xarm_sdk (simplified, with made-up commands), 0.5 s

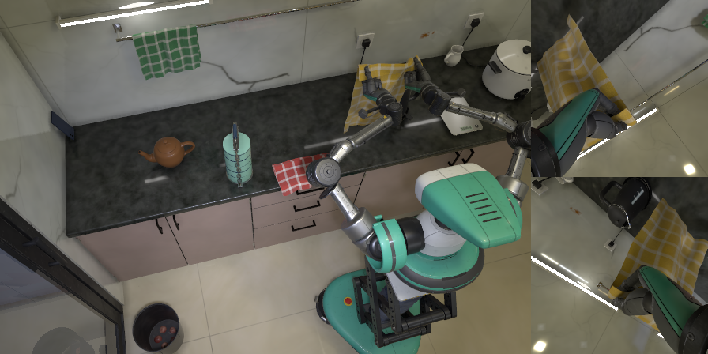R 614 -134 1392, 90 0 43, 43 0 -90, 0, tips 15 42 125, 21 52 126, 5 50 125, -10 43 56, -22 42 51. L 614 63 1395, 90 -1 44, -44 0 90, 0, tips 14 -40 125, 21 -50 126, 6 -48 126, -10 -43 56, -22 -42 51. Base. Camera -394 699 2518, 50 -13 -85, -25 -97 -1
right.set_servo_cartesian([614.3, -134.2, 1392.0, -64.8, 0.1, -90.2])
right.set_gripper_position(0)
right.move_thumb(14.8, 41.9, 124.7)
right.move_index(21.0, 52.2, 126.2)
right.move_middle(4.8, 50.2, 125.2)
right.move_ring(-9.8, 42.9, 55.8)
right.move_little(-21.9, 41.6, 50.6)
left.set_servo_cartesian([613.8, 63.0, 1394.8, 63.9, -0.2, 89.7])
left.set_gripper_position(0)
left.move_thumb(14.1, -40.4, 125.0)
left.move_index(20.9, -50.2, 125.6)
left.move_middle(6.1, -47.8, 126.1)
left.move_ring(-10.0, -43.0, 55.9)
left.move_little(-21.7, -41.8, 50.9)
base.move(0.0, 0.0, 0.0)

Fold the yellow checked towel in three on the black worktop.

right.set_servo_cartesian([626.1, -133.1, 1319.8, -70.3, -0.1, -90.2])
right.move_thumb(18.3, 71.5, 110.4)
right.move_index(19.3, 35.6, 119.0)
right.move_middle(4.5, 36.8, 117.4)
right.move_ring(-9.9, 43.1, 55.7)
right.move_little(-21.5, 41.6, 50.5)
left.set_servo_cartesian([626.6, 63.3, 1322.3, 69.8, -0.2, 89.7])
left.set_gripper_position(3)
left.move_thumb(18.3, -71.2, 110.5)
left.move_index(18.9, -34.0, 118.6)
left.move_middle(4.6, -33.6, 116.9)
left.move_ring(-10.1, -43.3, 55.7)
left.move_little(-21.4, -41.7, 50.9)
